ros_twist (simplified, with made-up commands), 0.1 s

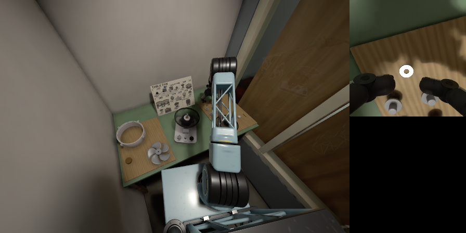R 831 -296 834, -1 -3 -100, -5 -100 3, 31, tips 0 -28 158, 30 125 157, 0 26 160, -30 125 157. Base. Camera 15 191 1699, 61 -10 -78, -16 -99 0

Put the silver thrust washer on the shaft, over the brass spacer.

twist: {linear: {x: -0.016, y: 0.000, z: -0.082}, angular: {x: -0.01, y: -0.05, z: 0.57}}
gripper: {position: 0.030}
thumb: {thumb_x: 0.000, thumb_y: 0.000, thumb_z: 0.000}
index: {index_x: 0.000, index_y: 0.000, index_z: 0.000}
middle: {middle_x: 0.000, middle_y: 0.000, middle_z: 0.000}
ring: {ring_x: 0.000, ring_y: 0.000, ring_z: 0.000}
cmd_vel: {linear: {x: 0.000, y: 0.000}, angular: {z: 0.00}}
